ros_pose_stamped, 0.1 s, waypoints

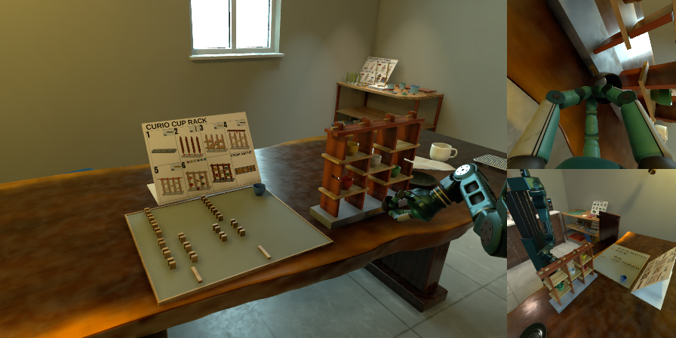R 307 -346 62, 64 -47 -60, -26 -88 40, 3, tips 0 -9 152, 9 5 152, -8 5 152. Base. Camera 308 705 605, 39 -83 -39, -90 -43 2
pose: {position: {x: 0.3073, y: -0.3458, z: 0.0618}, orientation: {x: 0.894, y: -0.046, z: 0.372, w: 0.244}}
gripper: {position: 0.0026}
thumb: {thumb_x: 0.0000, thumb_y: -0.0086, thumb_z: 0.1516}
index: {index_x: 0.0094, index_y: 0.0054, index_z: 0.1524}
middle: {middle_x: -0.0080, middle_y: 0.0046, middle_z: 0.1519}
base: {forward: 0.0000, left: 0.0000, turn_left: 0.000}

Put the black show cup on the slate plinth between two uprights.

pose: {position: {x: 0.3193, y: -0.3710, z: 0.0573}, orientation: {x: 0.897, y: -0.044, z: 0.368, w: 0.240}}
gripper: {position: 0.0000}
thumb: {thumb_x: 0.0000, thumb_y: -0.0060, thumb_z: 0.1498}
index: {index_x: 0.0055, index_y: 0.0015, index_z: 0.1499}
middle: {middle_x: -0.0070, middle_y: 0.0036, middle_z: 0.1509}
base: {forward: -0.0001, left: 0.0000, turn_left: 0.000}
